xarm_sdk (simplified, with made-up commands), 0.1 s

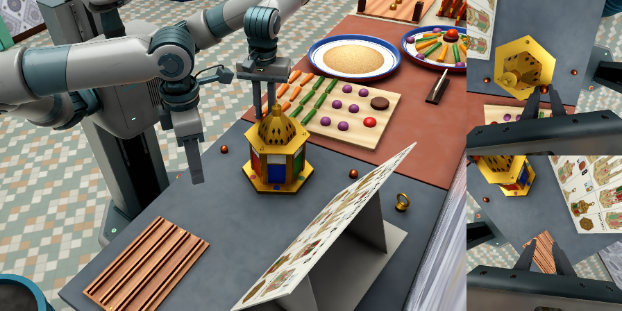R 603 -219 241, 0 0 -100, 82 -58 0, 42. L 529 103 152, 0 0 -100, -92 -40 0, 22. Base. Camera 1076 -572 794, -53 52 -67, 75 66 -8
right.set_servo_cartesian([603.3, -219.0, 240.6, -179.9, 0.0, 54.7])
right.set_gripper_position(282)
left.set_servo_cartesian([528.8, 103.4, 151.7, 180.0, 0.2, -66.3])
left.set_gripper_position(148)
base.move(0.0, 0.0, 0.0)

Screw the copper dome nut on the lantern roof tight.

right.set_servo_cartesian([603.4, -219.2, 240.5, -180.0, 0.1, 54.7])
left.set_servo_cartesian([528.9, 102.7, 151.0, 179.9, 0.3, -61.1])
left.set_gripper_position(104)
base.move(-0.1, 0.0, 0.0)
